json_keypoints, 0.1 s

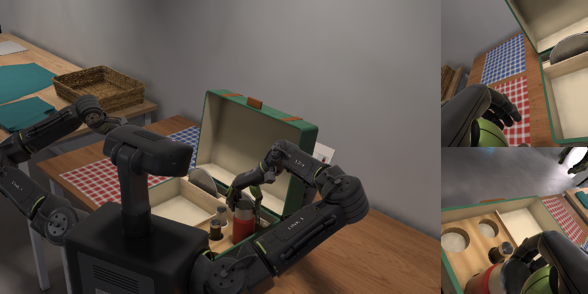R 438 -76 153, -1 1 -100, -15 99 1, 48, tips 16 15 124, 21 78 125, 4 78 126, -13 70 122, -28 72 109. L 398 330 244, -1 0 -100, -100 -1 1, 31, tips 15 -24 124, 21 -69 126, 4 -70 125, -12 -71 122, -28 -72 109. Base. Camera -748 -580 1021, 80 39 -46, 45 -89 1
{"right": {"points": [438.8, -76.6, 273.4, 443.4, -109.7, 153.2, 432.8, -42.2, 153.6], "thumb": [15.5, 14.7, 124.3], "index": [21.0, 77.7, 125.4], "middle": [3.8, 78.2, 125.6], "ring": [-12.6, 69.8, 122.0], "little": [-27.5, 72.1, 109.1]}, "left": {"points": [399.5, 329.9, 363.9, 372.8, 329.9, 244.1, 423.6, 330.4, 243.6], "thumb": [15.0, -23.8, 124.5], "index": [21.3, -69.3, 125.7], "middle": [4.0, -70.1, 125.5], "ring": [-12.5, -70.6, 121.8], "little": [-27.8, -71.9, 109.5]}, "base": [0.0, 0.0, 0.000]}

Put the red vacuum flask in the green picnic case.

{"right": {"points": [438.9, -76.1, 268.8, 442.5, -101.9, 148.6, 434.2, -49.0, 149.0], "thumb": [17.3, 45.8, 116.4], "index": [19.8, 58.7, 121.4], "middle": [4.6, 64.3, 121.7], "ring": [-12.6, 69.6, 122.0], "little": [-27.5, 72.0, 109.1]}, "left": {"points": [399.4, 330.0, 363.8, 372.7, 330.1, 244.1, 423.6, 330.5, 243.5], "thumb": [14.8, -23.5, 124.5], "index": [21.2, -69.5, 125.6], "ring": [-12.5, -70.7, 121.8]}, "base": [-0.1, 0.0, 0.000]}
